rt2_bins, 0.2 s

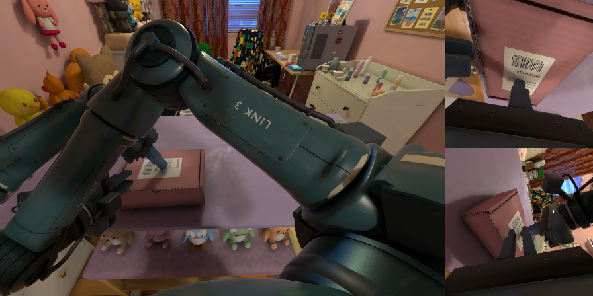R 455 -24 121, 68 -63 -37, 27 -26 93, 14. L 481 -117 96, -22 -35 -91, 84 -54 0, 0. Base. Head -36 39. Camera 99 -50 438, 63 -46 -63, -59 -81 0

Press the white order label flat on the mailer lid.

0 128 128 128 128 128 128 222 137 142 131 128 128 128 255 128 128 128 128 128
